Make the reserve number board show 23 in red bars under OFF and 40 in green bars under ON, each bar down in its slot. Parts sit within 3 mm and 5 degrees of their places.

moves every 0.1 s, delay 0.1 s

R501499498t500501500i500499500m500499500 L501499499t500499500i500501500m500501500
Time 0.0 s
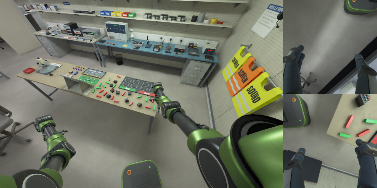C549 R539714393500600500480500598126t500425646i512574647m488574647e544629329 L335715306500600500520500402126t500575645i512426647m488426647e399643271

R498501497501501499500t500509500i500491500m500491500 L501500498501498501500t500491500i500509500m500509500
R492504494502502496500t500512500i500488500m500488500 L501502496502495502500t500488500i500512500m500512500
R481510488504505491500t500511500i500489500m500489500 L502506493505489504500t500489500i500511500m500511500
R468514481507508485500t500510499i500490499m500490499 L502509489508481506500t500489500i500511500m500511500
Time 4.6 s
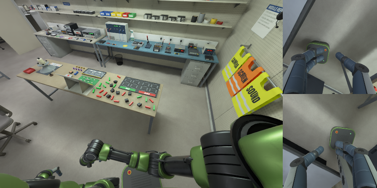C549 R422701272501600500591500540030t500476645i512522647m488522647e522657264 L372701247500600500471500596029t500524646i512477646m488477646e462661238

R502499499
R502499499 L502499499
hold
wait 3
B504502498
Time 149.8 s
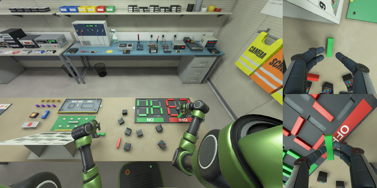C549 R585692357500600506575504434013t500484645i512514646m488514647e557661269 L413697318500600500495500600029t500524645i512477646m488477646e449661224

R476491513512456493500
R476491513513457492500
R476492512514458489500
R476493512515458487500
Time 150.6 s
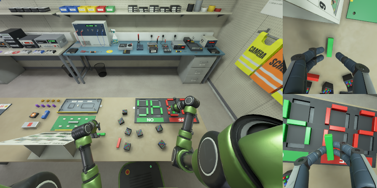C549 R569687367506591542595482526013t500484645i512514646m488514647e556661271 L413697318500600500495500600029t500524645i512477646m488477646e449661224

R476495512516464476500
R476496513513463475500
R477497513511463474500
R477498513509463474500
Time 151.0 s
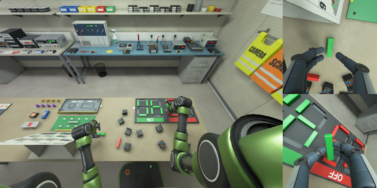C549 R561686372507579561567451555013t500484645i512514646m488514647e554662268 L413697318500600500495500600029t500524645i512477646m488477646e449661224

R477498513507463473500
R477498513505463473500
R477499513503463473500
R477499514501463473500
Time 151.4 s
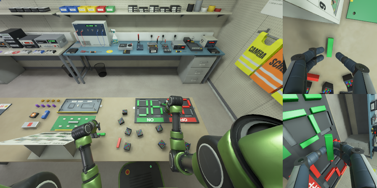C549 R553685377502572570520431570013t500484645i512514646m488514647e552662269 L413697318500600500495500600029t500524645i512477646m488477646e449661224

R477499514498463472500
R477500514496463472500
R477500514493463473500
R477501515491463474500
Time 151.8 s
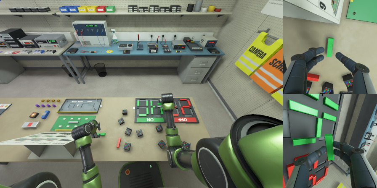C549 R545685382496573568466435568013t500484645i512514646m488514647e550661274 L413697318500600500495500600029t500524645i512477646m488477646e449661224

R477501515488464475500
R477502515486464476500
R477503516482464477500
R477504516480465478500
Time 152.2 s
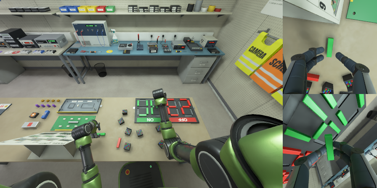C549 R537686387492584554424460551013t500484645i512514646m488514647e546659284 L413697318500600500495500600029t500524645i512477646m488477646e449661224

R477504516479464480500
R476504515480463482500
R477503515482461485500
R477503515484459487500
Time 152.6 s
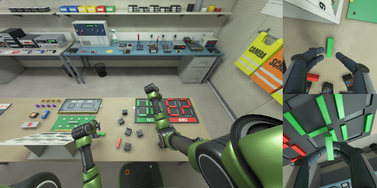C549 R529689392496596529402490519013t500484645i512514646m488514647e540653297 L413697318500600500495500600029t500524645i512477646m488477646e449661224

R478504515486458490500
R477504515488456492500
R477504515490456494500
R477504515492455495500
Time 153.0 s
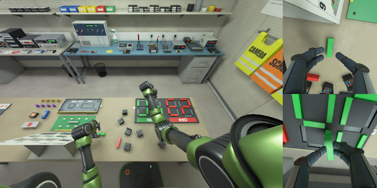C549 R521690397498599511405502469013t500484645i512514646m488514647e535648305 L413697318500600500495500600029t500524645i512477646m488477646e449661224

R477504514494455497500
R478505514495454498500
R478504514497454499500
R478505514498454499500
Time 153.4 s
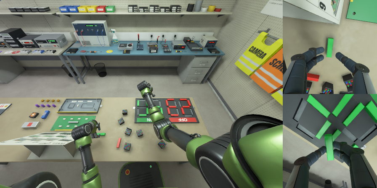C549 R513692402499600502434501425013t500484645i512514646m488514647e533646307 L413697318500600500495500600029t500524645i512477646m488477646e450661224

R478506513499454500500
R479508513500456500500
R481511512501463500500
R484514511501472501500
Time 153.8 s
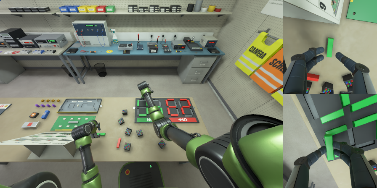C549 R506694406500600499476499403013t500484645i512514646m488514647e533645309 L413697318500600500495500600029t500524645i512477646m488477646e449661224

R489515507501484501500
R494513504500492501500
R498508500
R499503499
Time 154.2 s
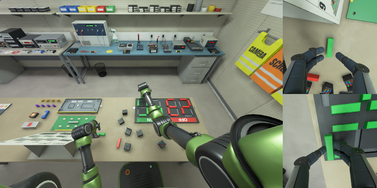C549 R502700409500600500502500400013t500484645i512514646m488514647e532644310 L413697318500600500495500600029t500524645i512477646m488477646e449661224

Rt500509497m500490496
hold
hold
hold
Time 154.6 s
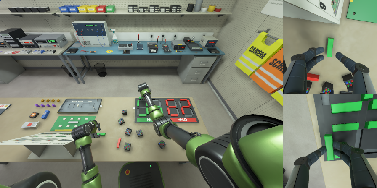C549 R501700409499600500502500400013t500484645i512514646m488514646e532644311 L413697318500600500495500600029t500524645i512477646m488477646e449661224

hold
R501499500
hold
hold
R501499499
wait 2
R501506498
R501513498
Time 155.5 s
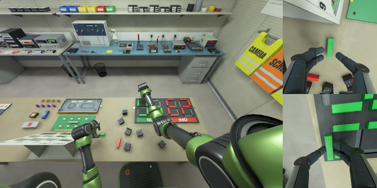C549 R502700409499600500502500400013t500484645i512514646m488514646e532644311 L413697318500600500495500600029t500524645i512477646m488477646e449661224

R500517498
R500516499t500507498i500493498m500493498
R500511499t500502499i500498499m500498499
Rt500499500i500501500m500501500
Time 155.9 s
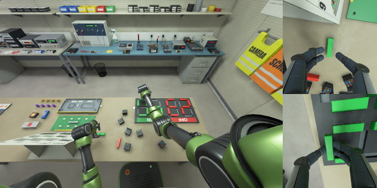C549 R502705409499600500502500400013t500484645i512514646m488514646e532644311 L413697318500600500495500600029t500524645i512477646m488477646e449661224

R501502499t500498500i500502500m500502500
R501499499t500497500i500503500m500503500
R501493499t500496500i500504500m500504500
R500486498500501500500t500493500i500507500m500506500
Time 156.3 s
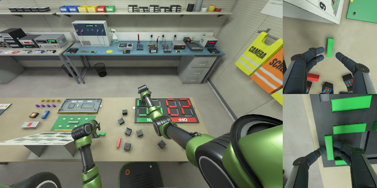C549 R502707409499600500502500400019t500481645i512517646m488517647e532644311 L413697318500600500495500600029t500524645i512477646m488477646e449661224

R498478495500507500500t500496500
R496473489500515500500m500504500
R492474482500527500500
R490478476500537500500
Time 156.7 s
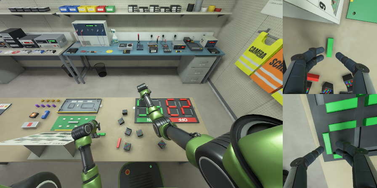C549 R501700407499600500491500400029t500476645i512523646m488522647e532644309 L413697318500600500495500600029t500524645i512477646m488477646e449661224

R487484471501543500500
R487488469502545501500
R486490468503545502500
R487491467504545504500
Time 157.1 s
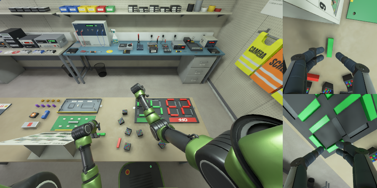C549 R497694398498600502445501416030t500476645i512523646m488523647e528646306 L413697318500600500495500600029t500524645i512477646m488477646e450661224

R487492467505545506500
R487493466506544509500
R487493466507543512500
R487494466508542515500
